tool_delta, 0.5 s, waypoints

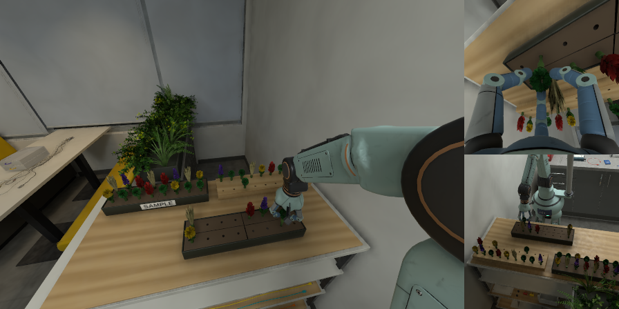R 203 517 384, 6 99 16, -65 -8 75, 34, tips 0 -26 146, 21 11 145, -21 11 146. Base. Camera 660, 0 54 84, 100 0 0

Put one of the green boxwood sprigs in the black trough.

R501499509500500499482t500512496i487493495m515491494 B499501500
